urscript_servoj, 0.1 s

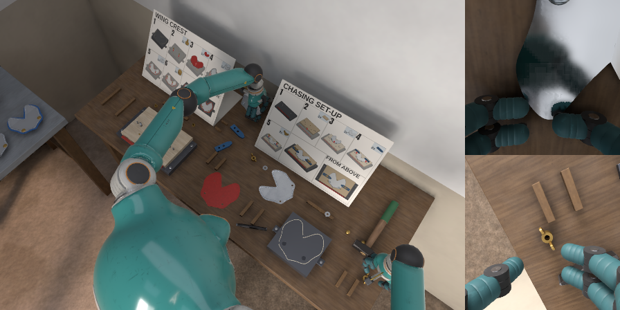R joints 89 81 -82 98 97 -78 -47, 479 -349 109, 0 0 -100, 11 99 0, 34, tips 0 -26 145, 12 25 146, -12 25 146. L joints 78 53 -72 43 -78 73 17, 612 372 3, 5 -18 -98, 97 24 1, 17, tips 0 16 125, 12 -18 128, -12 -18 128. Torso joints 468. Base. Camera 32 -259 1266, 26 39 -88, 80 -60 -2
servoj([1.5515, 1.4056, -1.4248, 1.7157, 1.7009, -1.3531, -0.8273]) # right
rq_move(187) # right
set_thumb([0.000, -0.026, 0.145]) # right
set_index([0.012, 0.025, 0.146]) # right
set_middle([-0.012, 0.025, 0.146]) # right
servoj([1.3632, 0.9326, -1.2597, 0.7577, -1.3609, 1.2710, 0.2936]) # left
rq_move(220) # left
set_thumb([0.000, 0.016, 0.125]) # left
set_index([0.012, -0.018, 0.128]) # left
set_middle([-0.012, -0.018, 0.128]) # left
set_torso([0.468])
set_base([0.000, 0.000, 0.0000])

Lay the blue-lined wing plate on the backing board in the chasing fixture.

servoj([1.5513, 1.4042, -1.4253, 1.7142, 1.7006, -1.3534, -0.8273]) # right
rq_move(186) # right
set_thumb([0.000, -0.026, 0.146]) # right
set_index([0.012, 0.025, 0.147]) # right
set_middle([-0.012, 0.025, 0.147]) # right
servoj([1.3585, 0.9362, -1.2540, 0.7576, -1.3546, 1.2671, 0.2846]) # left
rq_move(231) # left
set_thumb([0.000, 0.014, 0.125]) # left
set_index([0.012, -0.015, 0.127]) # left
set_middle([-0.012, -0.015, 0.127]) # left
set_base([0.000, 0.000, -0.0001])
